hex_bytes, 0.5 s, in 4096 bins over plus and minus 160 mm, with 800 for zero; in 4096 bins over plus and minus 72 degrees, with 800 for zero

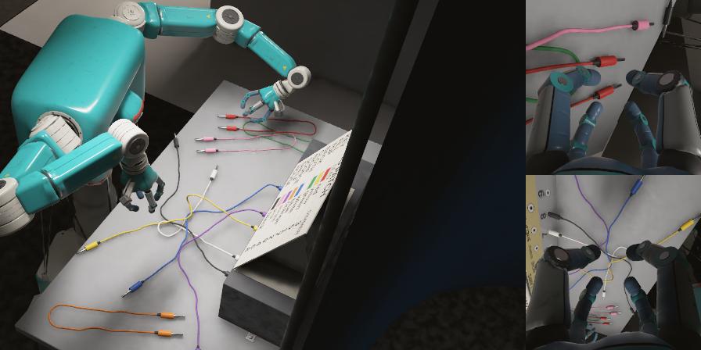R -129 1211 957, 18 98 -3, -56 12 82, 40, tips 0 -27 123, 27 0 123, 0 27 123, -27 0 123. L 138 1437 1554, -70 70 -13, -35 -50 -79, 40, tips 0 27 123, 27 0 123, 0 -27 123, -27 0 123. Base. Camera 1513, 10 74 66, 99 -13 0

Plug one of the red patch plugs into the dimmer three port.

8047FF8047FD7FD80978D80072F8008D38008018008CD80172C8007FF7CB85192883A7CA862ADA800800800800800800800800800800800800800800800
